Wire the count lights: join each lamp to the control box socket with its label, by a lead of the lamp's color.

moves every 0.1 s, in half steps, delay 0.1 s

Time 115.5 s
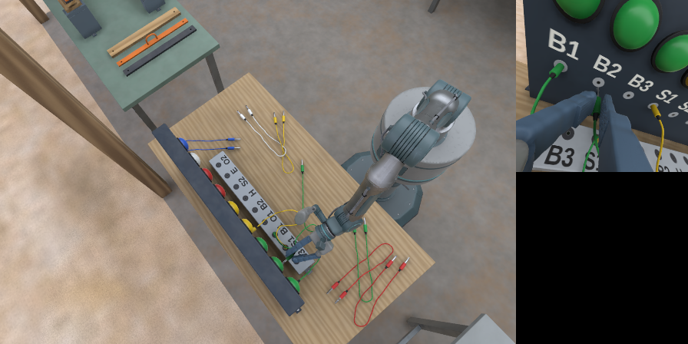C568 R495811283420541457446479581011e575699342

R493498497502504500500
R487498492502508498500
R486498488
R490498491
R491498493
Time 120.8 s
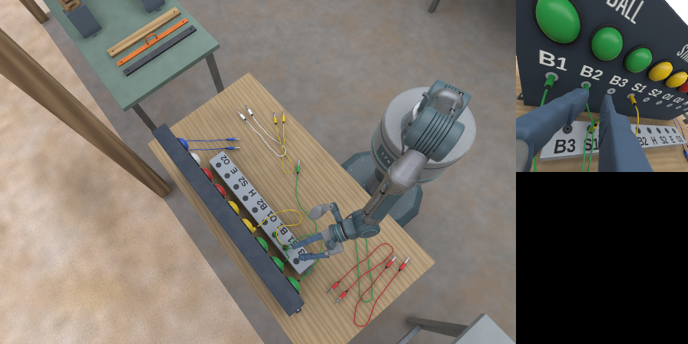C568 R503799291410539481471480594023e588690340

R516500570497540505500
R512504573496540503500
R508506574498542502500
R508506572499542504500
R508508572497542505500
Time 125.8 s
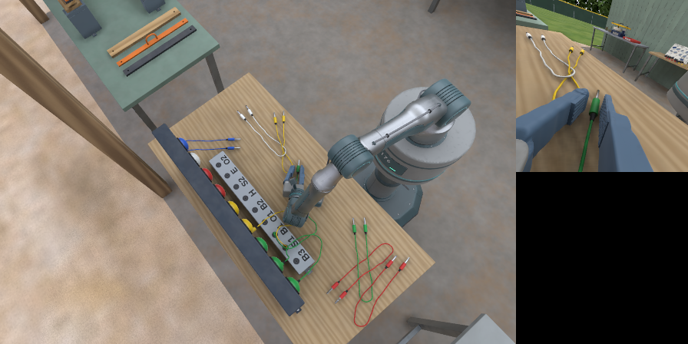C568 R511844382513535593599501485023e546741349

hold
hold
R502504500500500498477
hold
hold
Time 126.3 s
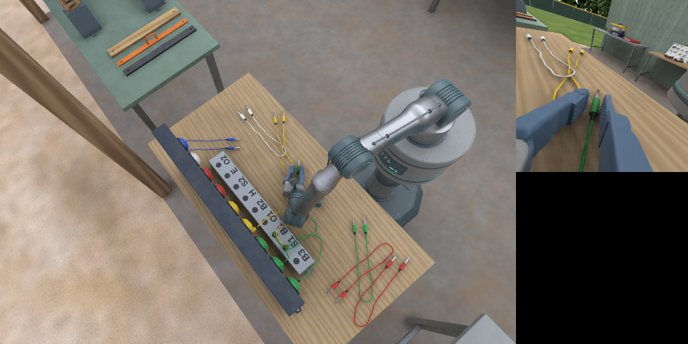C568 R511844382513535593599501485012e546741349

R506504501
hold
hold
R506478501497498496500
R506456499495494495500
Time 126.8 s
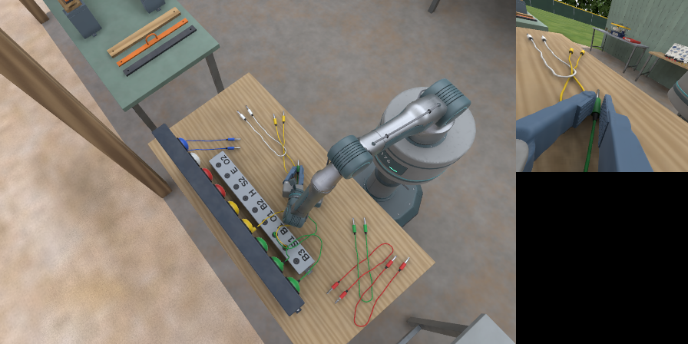C568 R511843382513535593599500486011e546740349

R500442500494482491500
R498448498495472485500
R495458497497468480500
R493468495497466480500
R491476495499466480500
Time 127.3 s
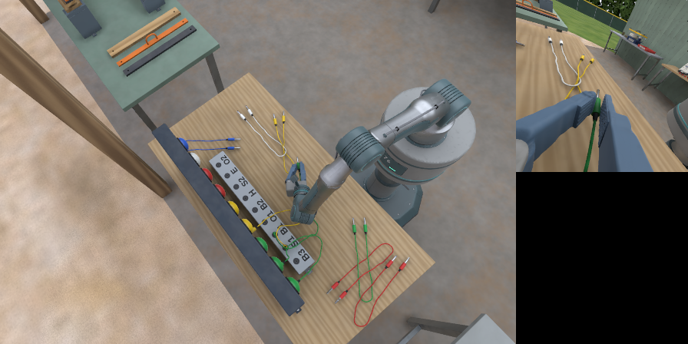C568 R510831381497539592599487509011e551724348

R493478495499466480500
R491480493498468478500
R491480493496468478500
R490482491498468478500
R490480489499466480500
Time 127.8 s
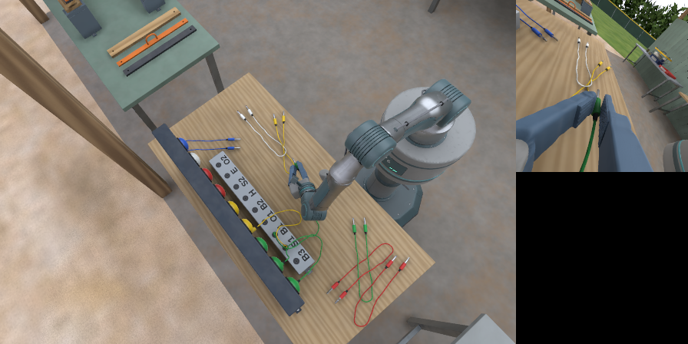C568 R507827379478543588587468538011e556714348

R488482488499466480500
R488484488499466480500
R488484488501466480500
R486484488501466480500
R486486488501466480500
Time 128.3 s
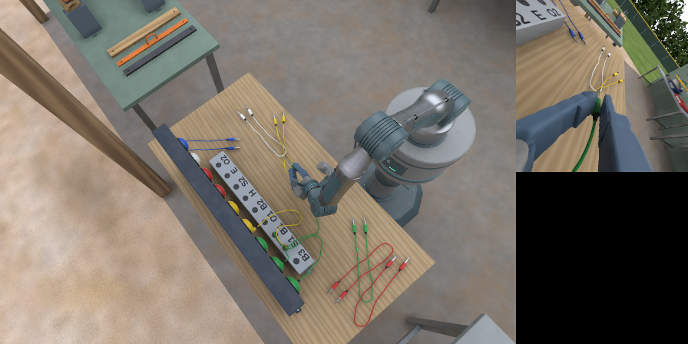C568 R504824376462548579567455559011e560707349

R486486486501466480500
R488488486503466479500
R487486484503466479500
R485488484503466481500
R485486484503466481500
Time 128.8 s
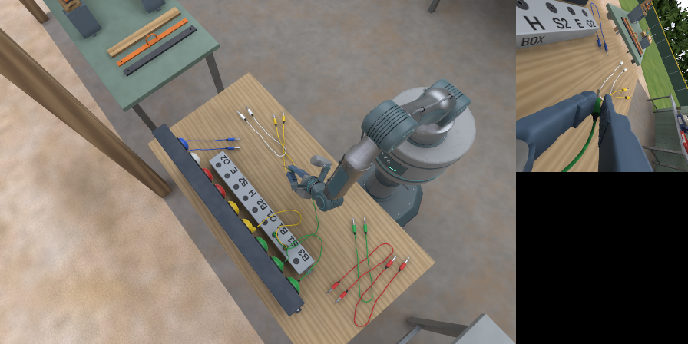C568 R500821372448556565533443575011e565698353

R485488484503466481500
R487488484503466483500
R485488484503464483500
R487488484505464483500
R485488482506464485500
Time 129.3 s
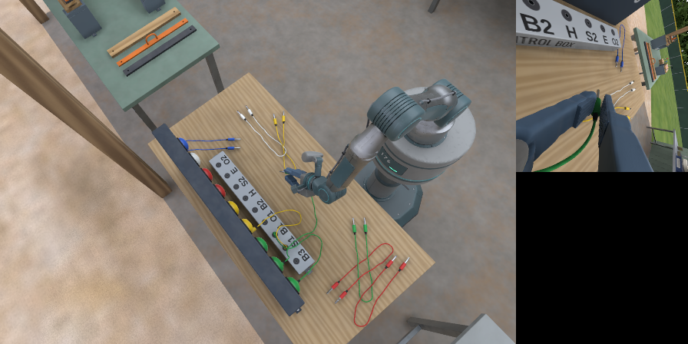C568 R495818368440563550499438578011e567691359

R487490482506464485500
R485488482506464485500
R485488482508464487500
R485488482508464487500
R487490482508462487500
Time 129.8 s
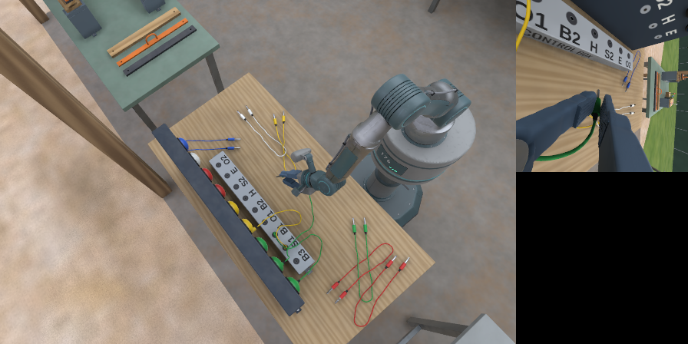C568 R491816363435568534467435568011e569687364

R487490482508462489500
R487490482509464490500
R487490482511464490500
R487488482511462490500
R487488482511462492500
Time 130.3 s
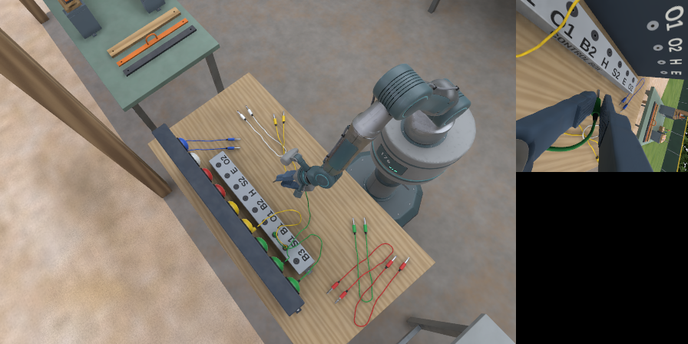C568 R487814358434573518440434546011e570683369

R487488482511462492500
R487490482511464492500
R487490482511464494500
R487490484511462494500
R487490482513462496500
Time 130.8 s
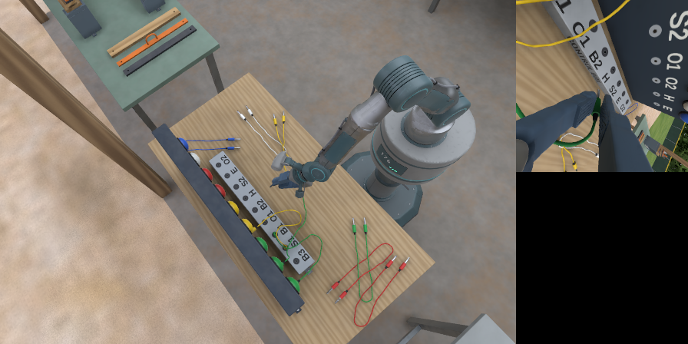C568 R483812353435576504425436516011e570682373

R487490484513462496500
R489490482513462496500
R489490484512464498500
R489490484512464498500
R487492484514464498500
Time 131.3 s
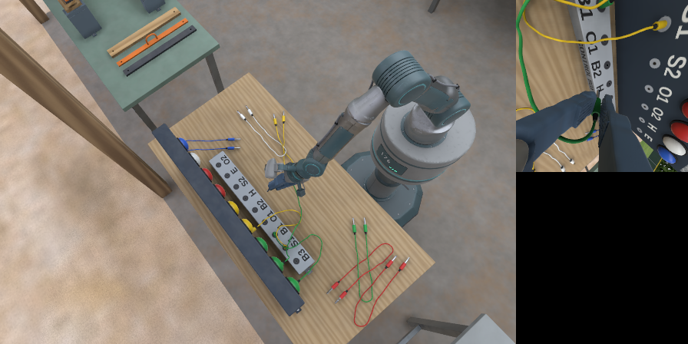C568 R480811349438578492423438483011e569681376

R487490484516462497500
R489492484514462500500
R489490484514464500500
R489492484514464502500
R489490484514464502500
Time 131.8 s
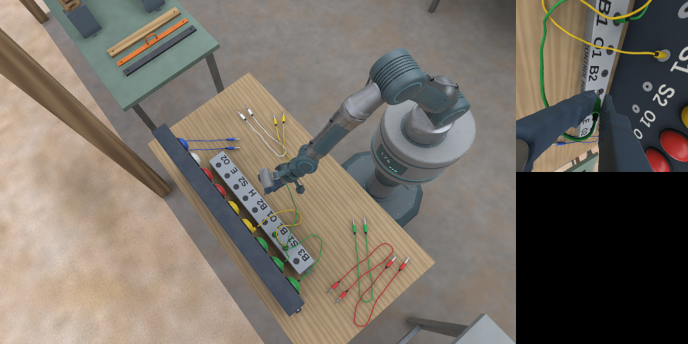C568 R476809344443581483434444451011e568682377

R490494486514464502500
R489492484516464501500
R489494484516462501500
R491494485516464501500
R490494486514464502500
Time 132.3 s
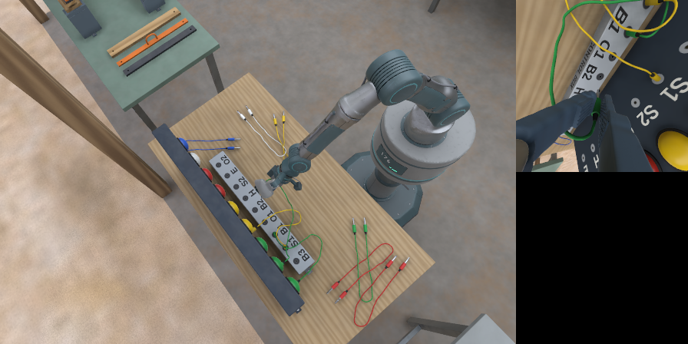C568 R473808341449583478453452426011e566683378

R490494486514464502500
R490494486517464503500
R490494487517464503500
R491496485517464503500
R490496487517466503500
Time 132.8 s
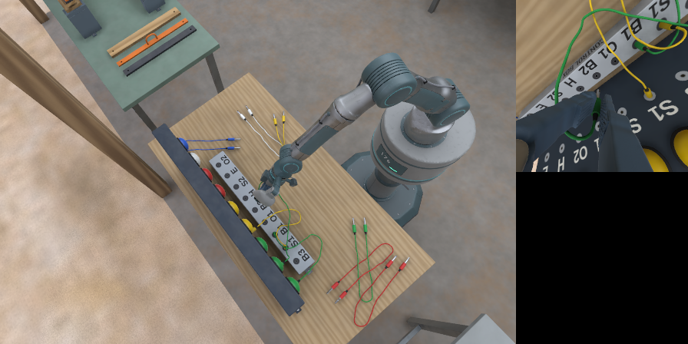C568 R469807336455586475484465408011e563686377

R490498486519466503500
R492500487519466503500
R492504487519464503500
R492508487519464503500
R492514489518466501500
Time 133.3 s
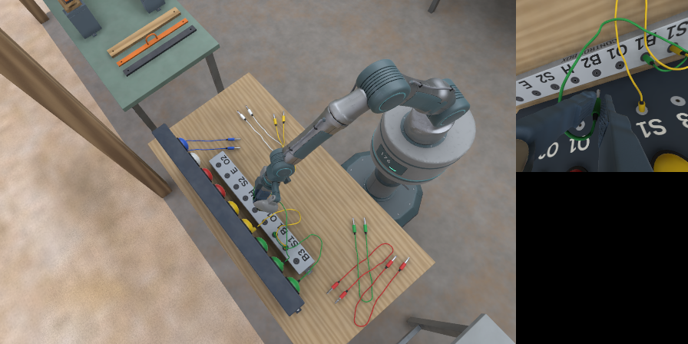C568 R466809333461589476515481403011e560690375

R494520491518466501500
R497526494518470499500
R501532496516474497500
R504538497512484496500
R504538499508492497500
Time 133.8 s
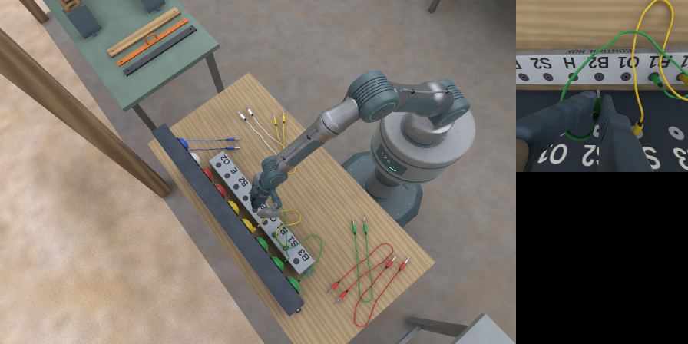C568 R465817332468593481538494408011e555697372

R504526501
hold
hold
hold
R502502500
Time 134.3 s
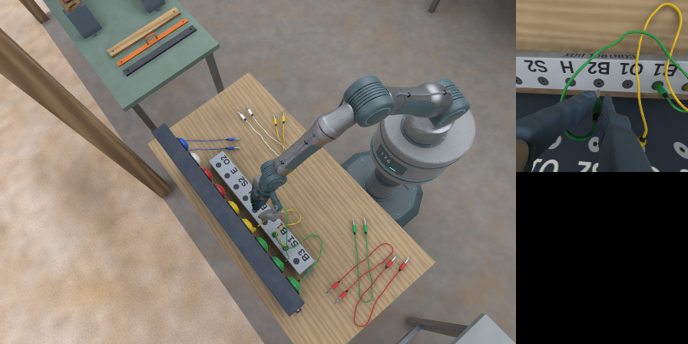C568 R465820332469593482539495408011e554699371

R502508500
R502508500
R502504500
hold
hold
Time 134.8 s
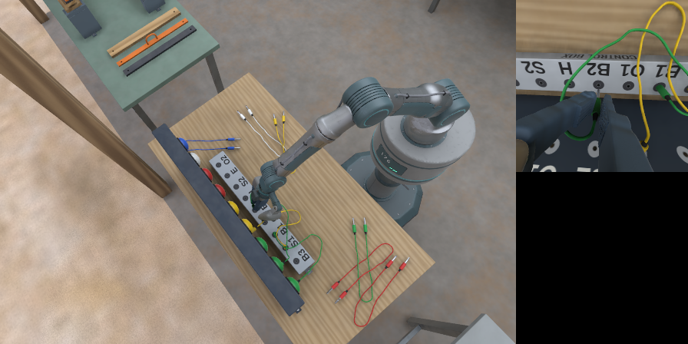C568 R465822332469593482539495408011e553700371

hold
R500506502498498500500
R498516502
R500518502498500500500
R502512500
R504510499
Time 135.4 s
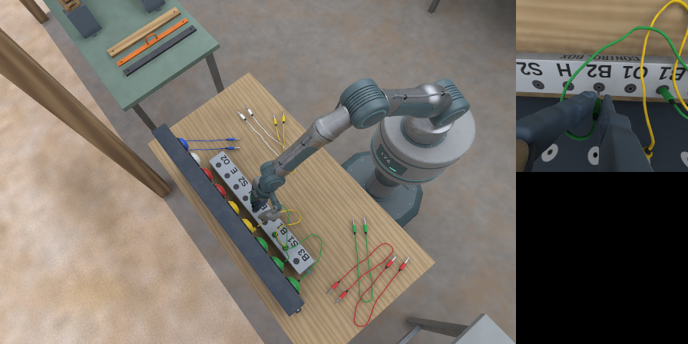C568 R465826332469593481539494408011e551702371

R504510499
R502508500
R502508500
hold
hold
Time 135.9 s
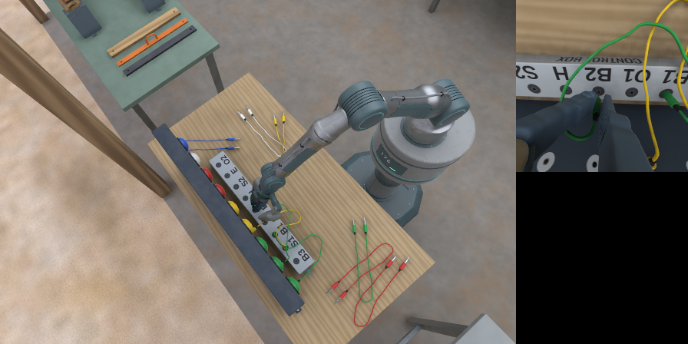C568 R465829332469593481539494408011e550704371

hold
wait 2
R504506501
R504514501
R504518499500500498500
R504522499
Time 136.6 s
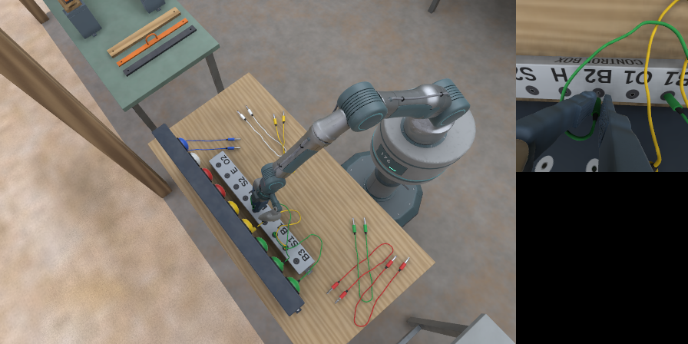C568 R465830332469593480539494408011e550705371

R504524499
R504524501
R504528501
R504530501
R506532501
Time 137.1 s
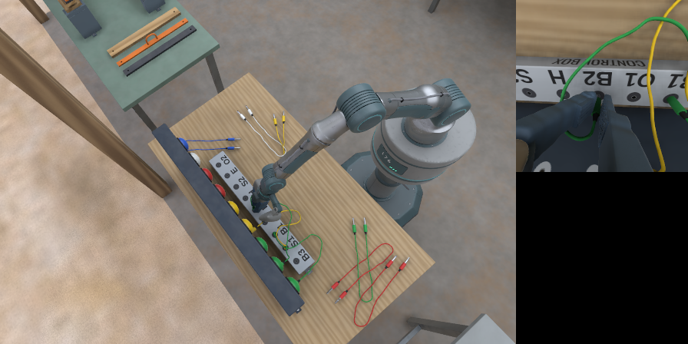C568 R464832332468593480539494408011e548707370

R506526501
R504526501
R504524501
R504522501501500496500
hold
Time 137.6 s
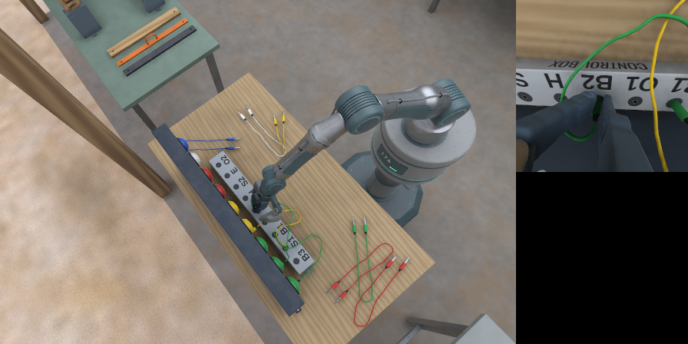C568 R465834332468593480539494408011e548708370

hold
R504510499
R504498499500500498500
R504496499
R504496499500500500500
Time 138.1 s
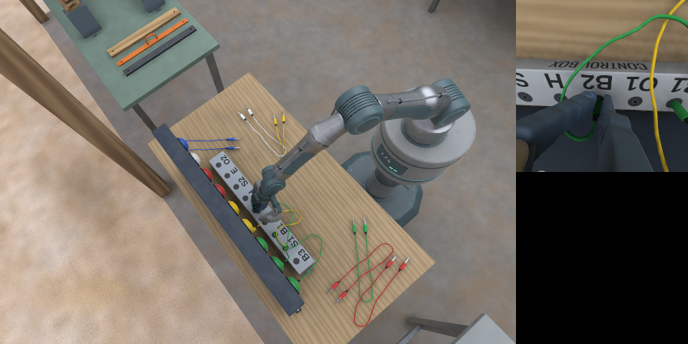C568 R465834332469593481539494408011e548708370

hold
hold
R504496499500500500512
hold
hold
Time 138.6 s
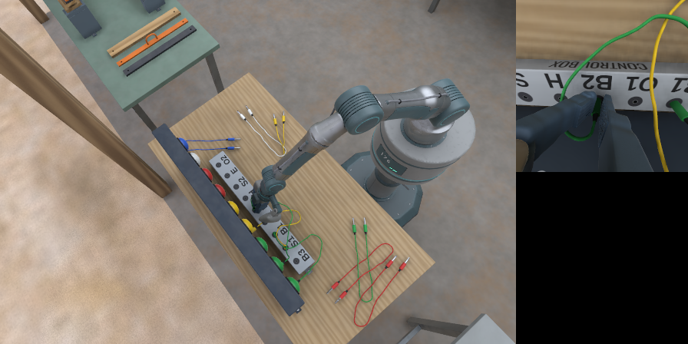C568 R465834332469593481539494408011e548707370

hold
hold
R498496500
R494494499
hold
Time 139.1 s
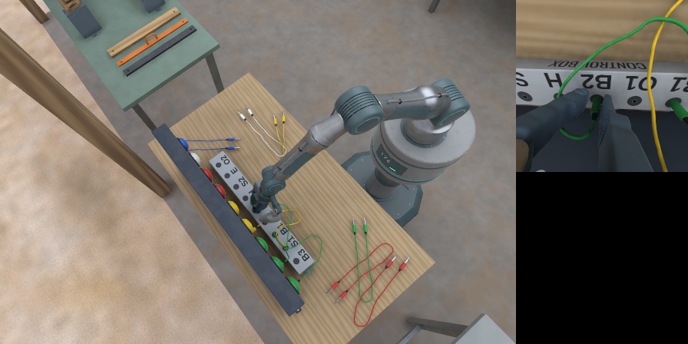C568 R464834332469593481539494408023e548708370

hold
hold
R502496500500500500477
hold
hold
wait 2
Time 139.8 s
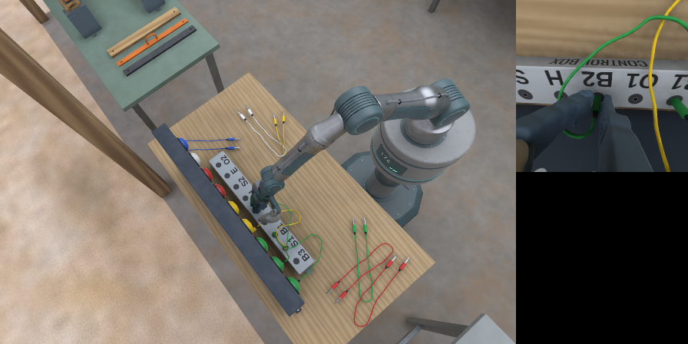C568 R464834331469593481539494408012e548708370

hold
hold
hold
R502502500
R502506500500500500500
R502512500
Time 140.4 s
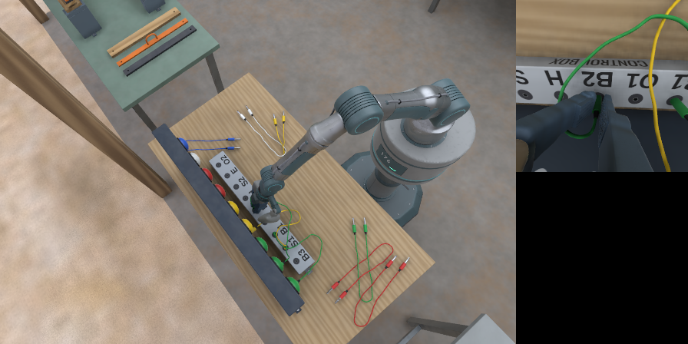C568 R464834331469593480539494408011e548708370

R502518500500500498500
R504520499502500498500
R504524499504500497500
R504526501501500496500
R504528501497500492500
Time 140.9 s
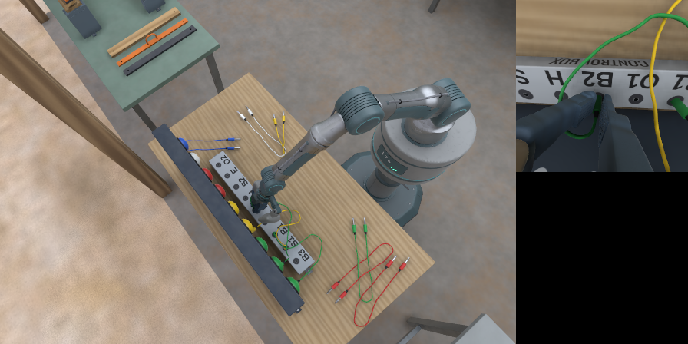C568 R464834332468593481539495408011e548709370

R504530501
R504532499501500494500
R504534499503500495500
hold
hold
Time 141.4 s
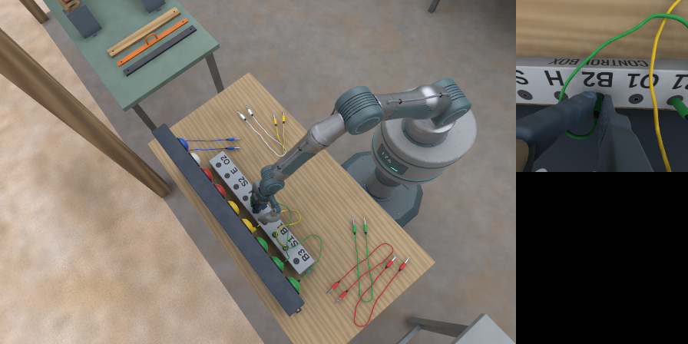C568 R464834332469593480539494408011e547709370

R504534499503500495500
R504536499
R504538499499500494500
R504538499496498490500
R504540501
